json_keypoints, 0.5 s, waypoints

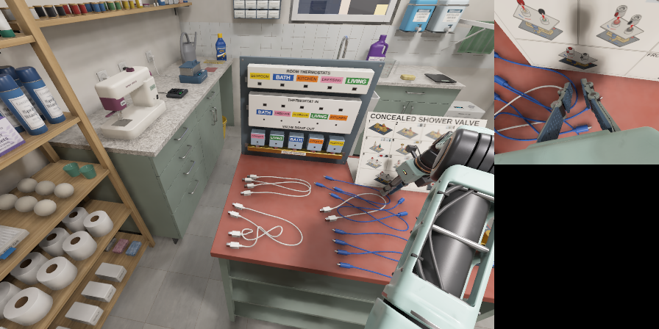R 656 -310 27, 27 11 -96, 37 -93 0, 23. Base. Camera 4 149 636, 76 13 -64, 17 -99 0
{"arm": {"points": [623.4, -322.8, 141.4, 647.7, -289.9, 26.5, 663.8, -330.2, 26.5]}, "base": [0.0, 0.0, 0.000]}

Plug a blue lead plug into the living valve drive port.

{"arm": {"points": [620.9, -252.6, 178.9, 639.3, -219.1, 63.1, 652.3, -260.5, 61.3]}, "base": [-0.2, -0.1, 0.000]}
